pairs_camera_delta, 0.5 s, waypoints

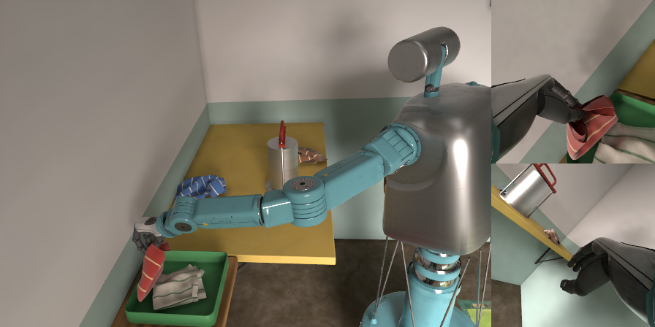R 592 23 1646, -46 49 74, -64 -76 10, 30, tips 15 24 124, 21 68 125, 4 69 125. L -262 230 1108, -18 80 57, 89 38 -25, 1, tips 17 -35 126, 23 -50 126, 4 -52 125. Base. Camera 865, -8 -87 -48

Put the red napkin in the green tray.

R: position x=+0 y=+0 z=+0 grip=+1 thumb thumb_x=+0 thumb_y=+0 thumb_z=+0 index index_x=+0 index_y=+0 index_z=+0 middle middle_x=+0 middle_y=+0 middle_z=+0 | L: position x=+60 y=+52 z=+19 rotation rx=+0.5 ry=-0.6 rz=+0.7 grip=-1 thumb thumb_x=+0 thumb_y=-23 thumb_z=-8 index index_x=-3 index_y=+12 index_z=-5 middle middle_x=+1 middle_y=+6 middle_z=-3 | base forward=+0 left=+0 turn_left=+0.0
